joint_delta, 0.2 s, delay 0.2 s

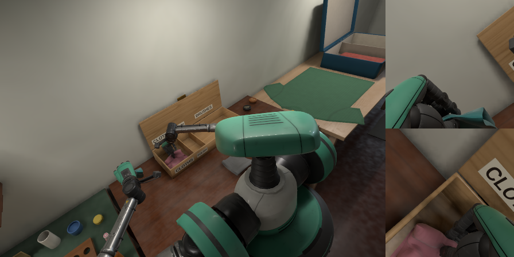R joints 83 5 -81 46 63 -68 34, 641 1 835, -27 -5 -96, 95 17 -28, 0, tips 15 37 125, 20 51 126, 3 51 126, -12 47 121, -27 49 109. L joints 79 81 -81 128 11 -42 80, 560 249 1001, 58 -7 -81, -81 8 -59, 0, tips 15 -34 124, 24 -48 125, 3 -49 125, -13 -47 122, -28 -49 109. Torso joints 237. Base. Camera -115 288 1692, 65 -40 -65, -62 -77 -15

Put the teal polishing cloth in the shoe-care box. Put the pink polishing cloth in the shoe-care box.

R494511509511515520417500t503525490i499484494m501492496r500501500l500500500 Lt503477492i496512495m501507496r500500500l500500500 B500500500
